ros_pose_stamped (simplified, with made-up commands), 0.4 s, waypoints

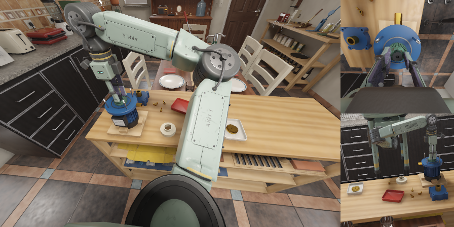R 601 260 193, 0 -1 -100, -100 -1 0, 33. Base. Head 5 47. Camera 235 7 489, 68 6 -73, 9 -100 0
pose: {position: {x: 0.6015, y: 0.2595, z: 0.1931}, orientation: {x: 0.712, y: -0.703, z: 0.001, w: 0.003}}
gripper: {position: 0.0332}
base: {forward: 0.0000, left: 0.0000, turn_left: 0.000}
head: {pan: 0.087, tilt: 0.817}

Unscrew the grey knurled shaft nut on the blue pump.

pose: {position: {x: 0.6010, y: 0.2595, z: 0.1931}, orientation: {x: 0.299, y: -0.954, z: 0.000, w: 0.003}}
